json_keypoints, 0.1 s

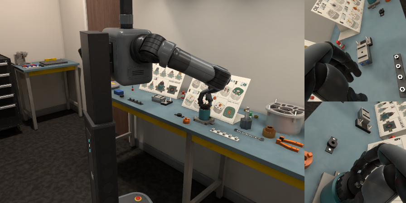R 543 -25 925, 0 0 -100, -7 100 0, 48, tips 16 15 123, 27 80 125, 6 79 125, -13 40 61. L 296 595 1038, 0 0 -100, -70 71 0, 32, tips 16 -23 124, 26 -70 125, 6 -71 125, -13 -40 66. Base. Camera -371 -1119 1443, 42 84 -34, 90 -44 1
{"right": {"points": [543.4, -24.2, 1044.6, 545.4, -58.6, 924.7, 540.5, 9.2, 924.5], "thumb": [16.3, 15.4, 123.4], "index": [26.6, 80.4, 124.9], "middle": [5.6, 79.5, 124.6], "ring": [-13.2, 40.3, 61.1]}, "left": {"points": [296.3, 595.1, 1157.9, 277.7, 613.6, 1038.0, 313.9, 577.0, 1037.8], "thumb": [16.4, -22.5, 124.0], "index": [25.6, -70.4, 125.0], "middle": [5.6, -70.8, 125.0], "ring": [-13.1, -40.4, 66.4]}, "base": [0.0, 0.0, 0.000]}

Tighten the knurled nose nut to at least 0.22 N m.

{"right": {"points": [542.9, -26.3, 1043.5, 533.6, -50.7, 923.4, 550.8, -0.5, 923.6], "thumb": [18.6, 36.8, 119.7], "index": [25.6, 68.5, 123.8], "middle": [5.6, 66.4, 121.7], "ring": [-13.2, 40.3, 58.9]}, "left": {"points": [296.5, 594.6, 1158.2, 277.7, 613.3, 1038.3, 314.2, 576.5, 1038.0], "thumb": [16.3, -22.6, 124.0], "index": [26.0, -70.6, 124.4], "middle": [5.6, -70.1, 124.4], "ring": [-13.2, -40.4, 66.5]}}
